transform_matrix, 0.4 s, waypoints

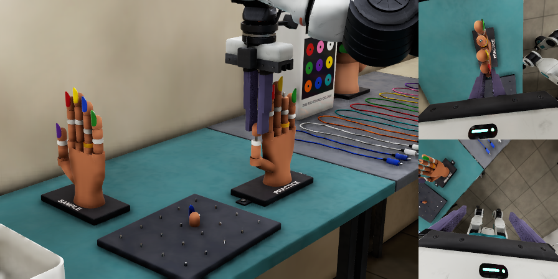R 370 45 348, 0 0 -100, -1 -100 0, 128. L 431 398 153, 0 0 -100, -61 -79 0, 18. Camera -824 390 553, 94 8 -32, 8 -100 0
right matrix: 1.000 -0.007 0.003 0.370 -0.007 -1.000 0.001 0.045 0.003 -0.001 -1.000 0.348; gripper: 0.128
left matrix: 0.789 -0.614 -0.003 0.431 -0.614 -0.789 -0.003 0.398 0.000 0.004 -1.000 0.153; gripper: 0.018

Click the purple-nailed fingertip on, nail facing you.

right matrix: 1.000 -0.007 0.002 0.370 -0.007 -1.000 0.002 0.045 0.002 -0.002 -1.000 0.348
left matrix: 0.789 -0.615 -0.001 0.431 -0.615 -0.789 -0.003 0.399 0.001 0.003 -1.000 0.146; gripper: 0.000
